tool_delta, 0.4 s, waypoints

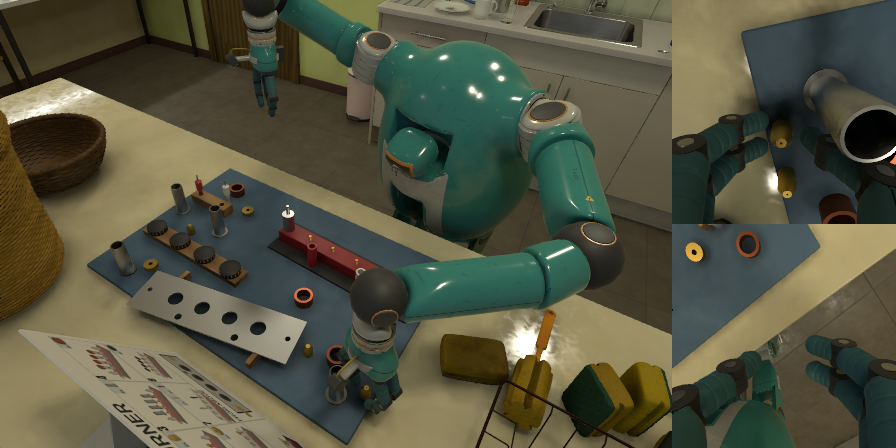R -151 471 940, 0 100 0, -38 0 92, 34, tips 0 -27 146, 12 25 147, -12 25 147. L 63 651 323, 0 100 -1, -69 1 73, 25, tips 0 22 145, 12 -20 147, -12 -20 147. Base. Camera 683, 2 67 74, 100 -2 0

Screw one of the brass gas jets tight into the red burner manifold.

R500500499500500500501t500500500i500501500m500501500 L500500503500500501492t500495500i500506500m500506500 B499500500
